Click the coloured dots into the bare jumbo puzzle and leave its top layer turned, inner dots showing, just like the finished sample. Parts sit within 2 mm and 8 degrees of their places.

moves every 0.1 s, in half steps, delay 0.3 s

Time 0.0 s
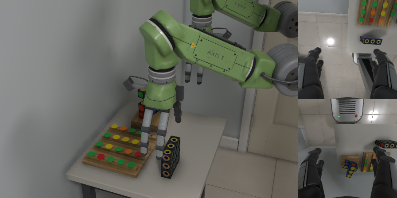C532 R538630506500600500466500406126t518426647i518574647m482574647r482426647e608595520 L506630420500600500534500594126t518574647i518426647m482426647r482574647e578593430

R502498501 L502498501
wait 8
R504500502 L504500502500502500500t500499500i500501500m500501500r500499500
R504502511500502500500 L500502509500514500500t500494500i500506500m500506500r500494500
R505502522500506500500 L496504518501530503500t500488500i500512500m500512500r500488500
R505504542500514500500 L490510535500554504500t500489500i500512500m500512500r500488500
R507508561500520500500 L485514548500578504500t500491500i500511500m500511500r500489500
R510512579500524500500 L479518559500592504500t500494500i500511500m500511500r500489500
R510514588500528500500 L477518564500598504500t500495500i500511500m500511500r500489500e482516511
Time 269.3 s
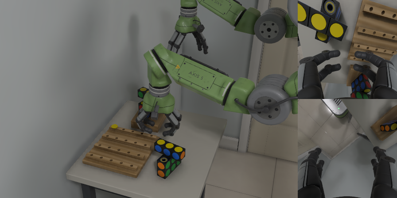C532 R533640559500600500413500451126t518426647i518574647m482574647r482426647e597601523 L501667475497600508401496512031t518523630i518476632m482477630r482523631e569611429

L413502555505412503500
L414510553507412503500
L423526548507420503500
L436540539505434504500
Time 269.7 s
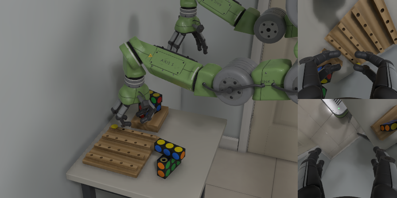C532 R533640559500600500413500451126t518426647i518574647m482574647r482426647e597601523 L482666487493600506413497451030t518523630i518477631m482477630r482523631e551604441

L459544523505456504500
L479538512505476504500
L495528502
L501516498
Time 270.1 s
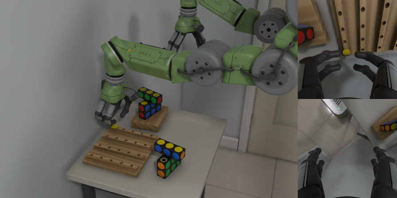C532 R533640559500600500413500451126t518426647i518574647m482574647r482426647e597601523 L465672497489599505453499412030t518523630i518477631m482477630r482523631e536597451

L503508497
L503502499500500500500
hold
hold
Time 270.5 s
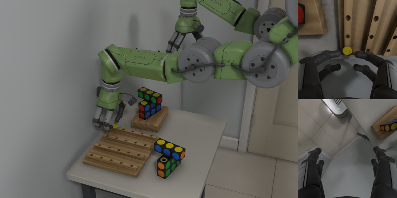C532 R533640559500600500413500451126t518426647i518574647m482574647r482426647e597601523 L462678499487599505462500407030t518523630i518477631m482477630r482523631e533597453

L502504501t500498501i500503500m500502501r500497500
L502506501t500492501i500505500m500508501r500495500
L502506501t500490500i500505500m500507500r500495500
Lt500497500i500505500r500495500
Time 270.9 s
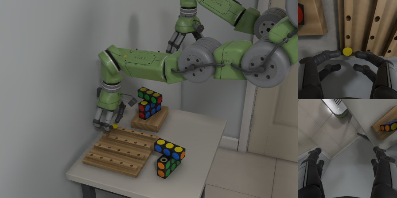C532 R533640559500600500413500451126t518426647i518574647m482574647r482426647e597601523 L462678499487599505463500407030t518523630i518477631m482477630r482523631e533597454

Lt500504500i500505500m500505500r500495500
Lt500503499i500501499m500501499r500499499
Lt500499498i500503498m500504498r500497498
Li500504497m500504497r500497497
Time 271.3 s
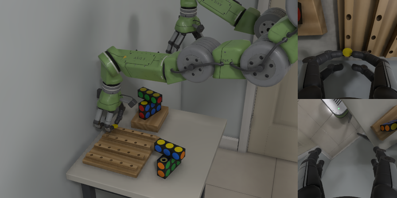C532 R533640559500600500413500451126t518426647i518574647m482574647r482426647e597601523 L462679499487599505462500407018t518517631i518482631m482484631r482518631e532597454

Lt500496499i500505498m500505498r500495498
hold
Lt500496499i500505499m500503500r500497500
L503496497t500495499i500506498m500502500r500498500
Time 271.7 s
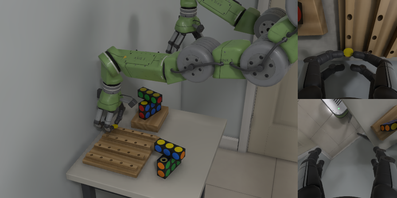C532 R533640559500600500413500451126t518426647i518574647m482574647r482426647e597601523 L462680499487599505462500407018t518518630i518485630m482487629r482514629e532597454

L503482497
L503462497
L507434490500494500500
L515416478501486498500
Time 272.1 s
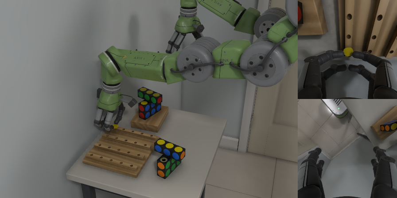C532 R533640559500600500413500451126t518426647i518574647m482574647r482426647e597601523 L462679499487599505462500407017t518518630i518485630m482491628r482510628e532597454

L529416452502470496500
L545430431500456496500
L556458411501444494500
L561480405501440494500
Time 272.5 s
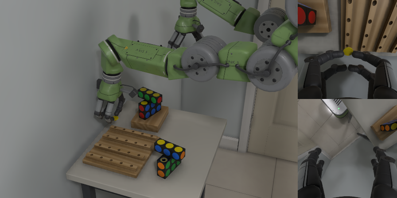C532 R533640559500600500413500451126t518426647i518574647m482574647r482426647e597601523 L463667497487599505467500406016t518517631i518485630m482492628r482510628e535596452

L565496402501438494500
L565500402498436495500
L567502403498436495500
L568500406498436495500
